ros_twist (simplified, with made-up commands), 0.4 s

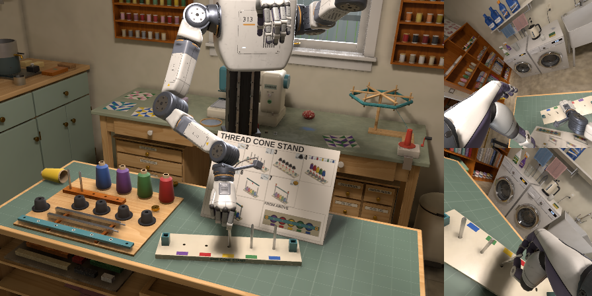R 638 -198 88, 7 -1 -100, 98 -18 7, 0, tips 19 36 105, 19 55 107, 7 44 64, -10 43 57, -22 41 52. L 557 -96 634, 0 0 -100, -100 0 0, 96, tips 15 12 123, 21 -106 124, 4 -106 125, -13 -107 122, -28 -104 102. Base. Camera 1739 -423 840, -90 16 -40, 17 99 2

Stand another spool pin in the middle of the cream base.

right_twist: {linear: {x: 0.000, y: 0.002, z: 0.014}, angular: {x: 0.00, y: 0.00, z: 0.00}}
right_gripper: {position: 0.000}
right_thumb: {thumb_x: 0.000, thumb_y: 0.000, thumb_z: 0.000}
right_index: {index_x: 0.000, index_y: 0.000, index_z: 0.000}
right_middle: {middle_x: 0.000, middle_y: 0.000, middle_z: 0.000}
right_ring: {ring_x: 0.000, ring_y: 0.000, ring_z: 0.000}
right_little: {little_x: 0.000, little_y: 0.000, little_z: 0.000}
left_twist: {linear: {x: 0.000, y: 0.000, z: 0.000}, angular: {x: 0.00, y: 0.00, z: 0.00}}
left_gripper: {position: 0.096}
left_thumb: {thumb_x: 0.000, thumb_y: 0.000, thumb_z: 0.000}
left_index: {index_x: 0.000, index_y: 0.000, index_z: 0.000}
left_middle: {middle_x: 0.000, middle_y: 0.000, middle_z: 0.000}
left_ring: {ring_x: 0.000, ring_y: 0.000, ring_z: 0.000}
left_little: {little_x: 0.000, little_y: 0.000, little_z: 0.000}
cmd_vel: {linear: {x: 0.000, y: 0.000}, angular: {z: 0.000}}
